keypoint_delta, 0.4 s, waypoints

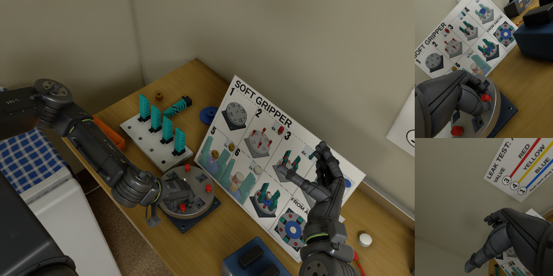R 165 554 398, -55 -17 82, 81 14 57, 81, tips 13 -10 103, 18 89 104, 3 90 105, -11 90 102, -24 88 86. L -60 915 503, 7 100 2, -86 7 -51, 7, tips 13 -28 103, 19 -48 105, 5 -48 105, -8 -36 47, -18 -35 42. Base. Camera 998, 0 78 62, 100 0 0

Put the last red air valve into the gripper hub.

R502501501499499500499499500 L500501500495500498503499503t500502500i500499500m500499500r500500500l500500500 B500500500
